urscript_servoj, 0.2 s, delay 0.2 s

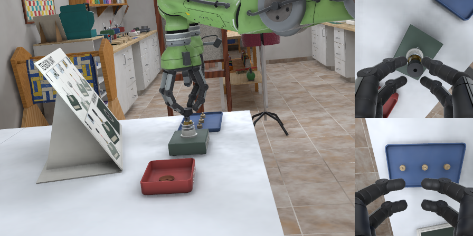R joints 23 -3 68 45 125 142 11, 503 -382 1022, 0 0 -100, 0 100 0, 21, tips 19 -19 131, 18 18 130, -18 19 131, -18 -18 131. L joints -37 17 58 27 134 128 -161, 504 -120 1021, 0 0 -100, -88 -47 1, 21, tips 18 19 147, 18 -18 147, -18 -19 146, -18 19 147. Torso joints 826. Base. Camera 357 984 1262, 15 -96 -24, -99 -13 -10
servoj([0.4100, -0.0509, 1.1875, 0.7791, 2.1749, 2.4755, 0.1951]) # right
rq_move(212) # right
set_thumb([0.019, -0.019, 0.131]) # right
set_index([0.018, 0.018, 0.130]) # right
set_middle([-0.018, 0.019, 0.131]) # right
set_ring([-0.018, -0.018, 0.131]) # right
servoj([-0.6421, 0.2968, 1.0186, 0.4727, 2.3453, 2.2385, -2.8140]) # left
rq_move(212) # left
set_thumb([0.018, 0.019, 0.147]) # left
set_index([0.018, -0.018, 0.147]) # left
set_middle([-0.018, -0.019, 0.146]) # left
set_ring([-0.018, 0.019, 0.147]) # left
set_torso([0.826])
set_base([0.000, 0.000, 0.0000])

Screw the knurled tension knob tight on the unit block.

servoj([0.4087, -0.0518, 1.1886, 0.7796, 2.1738, 2.4763, 0.1957]) # right
set_index([0.018, 0.019, 0.131]) # right
set_middle([-0.018, 0.019, 0.130]) # right
servoj([-0.5845, 0.2205, 1.1682, 0.4656, 2.2723, 2.3495, -2.8807]) # left
set_thumb([0.019, 0.018, 0.147]) # left
set_index([0.018, -0.018, 0.146]) # left
set_middle([-0.018, -0.020, 0.147]) # left
set_ring([-0.018, 0.019, 0.146]) # left
set_base([0.000, 0.000, -0.0001])
